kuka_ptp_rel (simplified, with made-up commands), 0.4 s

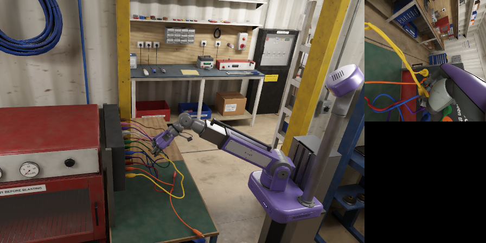R joints 16 113 94 18 -70 -69, 699 -143 369, 35 -40 -85, 74 68 -1, 15, tips 12 31 122, 23 61 123, 5 62 123, -8 28 64, -17 31 56. Torso joints 703. Base. Camera 946 1019 1157, -27 -85 -45, -96 27 8

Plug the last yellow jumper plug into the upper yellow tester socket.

PTP_REL {A1 5.45, A2 -0.83, A3 106.8, A4 16.80, A5 -15.18, A6 -27.87}
GRIP(0.1)
